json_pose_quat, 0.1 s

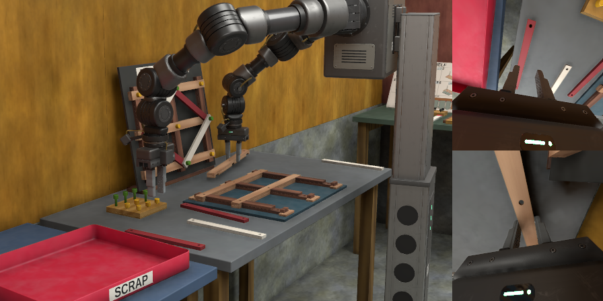R 591 -303 828, 0 -1 -100, 100 4 0, 29. L 482 561 932, 0 0 -100, -15 -99 0, 34. Base. Camera -352 2195 1432, 35 -91 -21, -93 -36 0
{"right": {"position": [0.591, -0.303, 0.828], "rotation": [0.002, 0.693, 0.721, -0.003], "gripper": 0.029}, "left": {"position": [0.482, 0.561, 0.932], "rotation": [0.000, -0.997, 0.075, 0.001], "gripper": 0.034}, "base": [0.000, 0.000, 0.000]}

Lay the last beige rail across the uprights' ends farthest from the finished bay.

{"right": {"position": [0.572, -0.287, 0.852], "rotation": [-0.002, 0.697, 0.717, -0.001], "gripper": 0.000}, "left": {"position": [0.481, 0.560, 0.932]}}
